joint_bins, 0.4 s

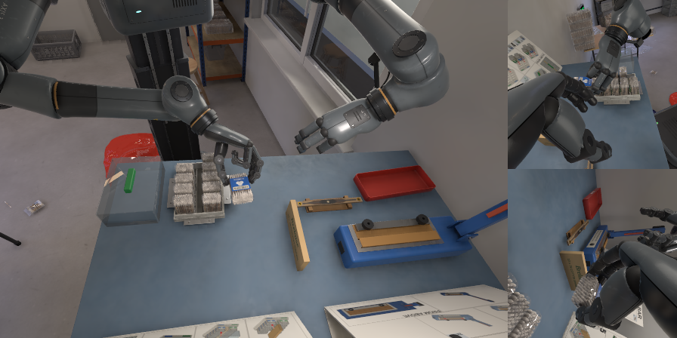R joints 42 50 -72 114 0 -47 15, 578 -36 144, 67 -22 -71, 35 94 3, 43, tips 17 16 124, 26 75 125, 6 75 125, -13 42 57. L joints 81 38 -72 45 132 -92 -61, 618 139 230, -39 0 -92, 1 100 0, 61, tips 17 -8 124, 27 -86 125, 6 -86 125, -13 -40 66. Torso joints 774. Camera 869 -224 617, -49 39 -78, 53 84 8

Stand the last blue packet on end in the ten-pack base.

139 106 112 133 107 131 103 75 128 128 128 128 128 128 128 128 128 128 128 128 128 140 128 155 131 137 142 164 128 128 128 128 128 128 128 128 128 128 128 128 128
